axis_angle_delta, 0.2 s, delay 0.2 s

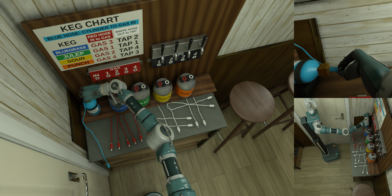R 800 -31 1082, 69 34 -63, -17 93 31, 2, tips 15 32 125, 24 48 125, 7 50 126, -10 40 66, -22 39 59. Base. Camera 215 -93 2057, 37 -21 -91, -49 -87 0

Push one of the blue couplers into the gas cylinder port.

position: 0.0 0.0 -0.1; rotation: 0.13 0.94 -0.30 0.1; gripper: 0.0; thumb: 0.2 2.3 -0.7; index: -0.3 -0.7 -0.3; middle: -0.2 -1.0 -0.6; ring: 0.0 0.0 -0.4; little: 0.1 0.0 -0.3
base: 0.0 0.0 0.0
